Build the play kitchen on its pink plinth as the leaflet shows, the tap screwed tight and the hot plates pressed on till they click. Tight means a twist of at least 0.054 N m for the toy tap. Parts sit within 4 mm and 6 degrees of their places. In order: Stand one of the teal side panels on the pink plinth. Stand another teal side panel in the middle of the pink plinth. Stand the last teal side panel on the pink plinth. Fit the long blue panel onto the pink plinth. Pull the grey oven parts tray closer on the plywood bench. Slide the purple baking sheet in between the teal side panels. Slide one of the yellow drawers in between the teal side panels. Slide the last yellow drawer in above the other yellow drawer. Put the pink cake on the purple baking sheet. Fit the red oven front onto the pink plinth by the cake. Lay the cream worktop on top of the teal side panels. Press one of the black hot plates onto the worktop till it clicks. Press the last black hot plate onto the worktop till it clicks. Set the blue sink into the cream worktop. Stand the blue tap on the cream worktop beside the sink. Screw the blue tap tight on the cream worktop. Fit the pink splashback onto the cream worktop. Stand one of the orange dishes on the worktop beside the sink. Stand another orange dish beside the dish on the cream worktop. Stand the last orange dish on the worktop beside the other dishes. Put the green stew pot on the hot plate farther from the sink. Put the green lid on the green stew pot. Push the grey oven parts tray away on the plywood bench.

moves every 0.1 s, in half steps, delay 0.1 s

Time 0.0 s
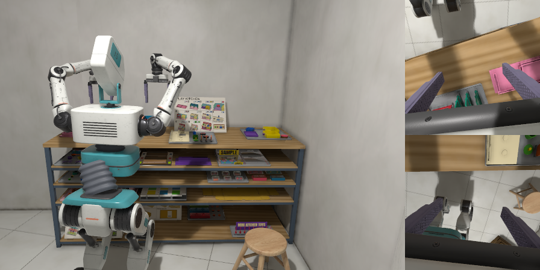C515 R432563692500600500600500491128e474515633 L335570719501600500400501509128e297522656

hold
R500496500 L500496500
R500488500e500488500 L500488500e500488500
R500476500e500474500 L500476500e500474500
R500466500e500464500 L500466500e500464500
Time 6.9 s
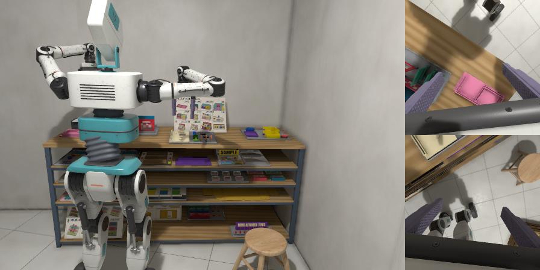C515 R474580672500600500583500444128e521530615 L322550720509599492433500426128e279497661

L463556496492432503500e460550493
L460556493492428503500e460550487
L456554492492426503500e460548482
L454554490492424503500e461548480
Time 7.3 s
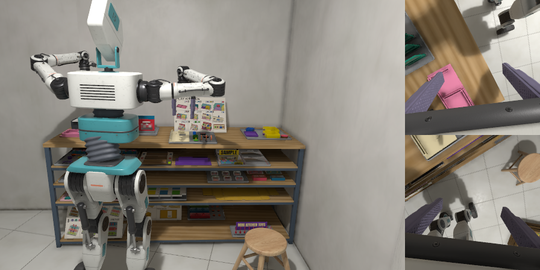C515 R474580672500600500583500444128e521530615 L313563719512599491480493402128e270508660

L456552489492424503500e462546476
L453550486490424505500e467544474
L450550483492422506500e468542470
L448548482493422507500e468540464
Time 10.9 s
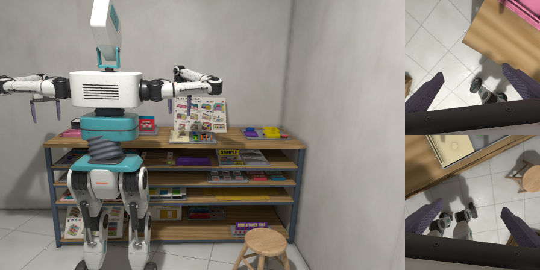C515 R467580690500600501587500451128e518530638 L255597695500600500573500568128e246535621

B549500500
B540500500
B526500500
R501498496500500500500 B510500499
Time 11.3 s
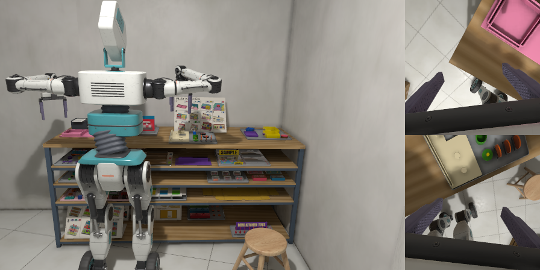C515 R467580712500600500587500451128e518530659 L255597718500600500573500568128e246535643

B500500493
B498500483
R500500500 B499500470
L503502506 B500500459
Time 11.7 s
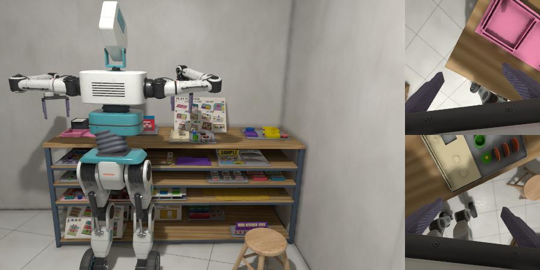C515 R469580711500600500586500449128e519530658 L257597723500600500575500566128e246535649

R501500499 B500500449
B501500440
B501500433
L501500501 B500500429
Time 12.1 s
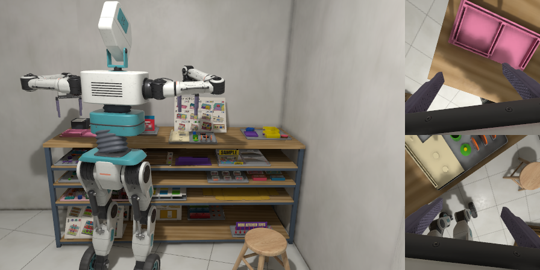C515 R481580697500600500577500436128e522530637 L273597741500600500584500554128e251535670

B500500426
R500500497 B500500425
B500500427
B500500430
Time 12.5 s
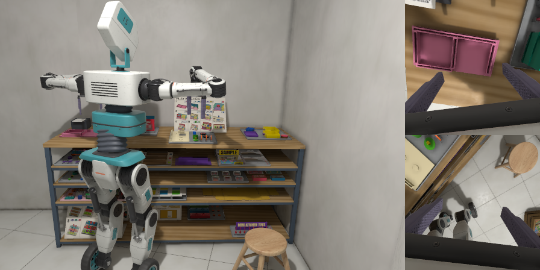C515 R494580674500600500561500421128e521530605 L302597763500600500594500534128e264535699

R500500500 B500500436
B500500443
B500500452
B500500463
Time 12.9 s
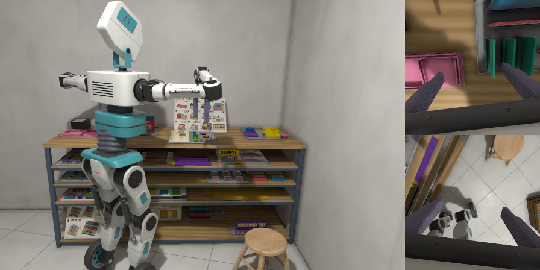C515 R501580651500600500544500410128e514530578 L331597777500600500599500514128e281535721

R499500501 B500500475
L497500500 B500500487
R500500503
L497500500
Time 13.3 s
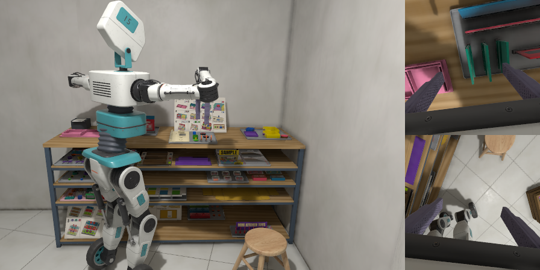C515 R503580641500600500536500407128e509530568 L344597781500600500600500506128e289535730

hold
hold
hold
L500506500500500500460
L499512499500500500460
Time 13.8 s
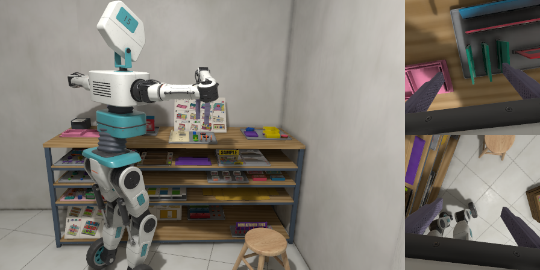C515 R503580641500600500536500407128e509530568 L343597781500600500600500506128e289535729

L499510499500500500460
hold
L500500500500500500460
L500500500500500500460
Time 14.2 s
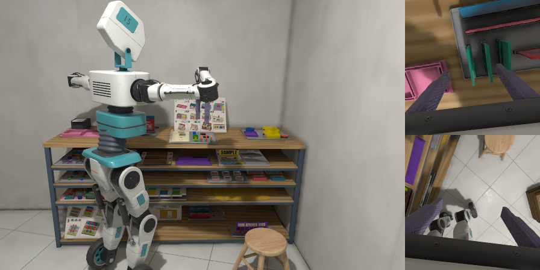C515 R503580641500600500536500407128e509530568 L343599781500600500600500506092e289535729

L500500500500500500461
hold
hold
L500508500
